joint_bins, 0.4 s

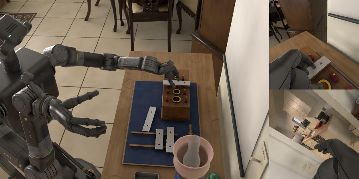R joints 75 6 -10 114 8 -97 106, 542 -138 629, 74 67 2, 67 -74 -7, 96, tips 15 -12 123, 21 106 124, 4 106 125, -13 107 122, -28 104 102. L joints 29 51 -10 98 13 -96 103, 512 538 171, 47 2 -88, 4 -100 0, 24, tips 15 -19 124, 15 -74 126, 6 -43 74, -10 -40 66, -21 -40 59. Torso joints 301. Base. Camera 932 -575 1233, -38 62 -68, 87 48 -5

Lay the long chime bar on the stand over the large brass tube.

128 128 128 128 128 128 128 255 128 128 128 128 128 128 128 128 128 128 128 128 128 128 128 129 119 116 141 139 147 102 64 128 128 128 128 128 128 128 128 128 128 128 128 128 128 128 128 128 128 128
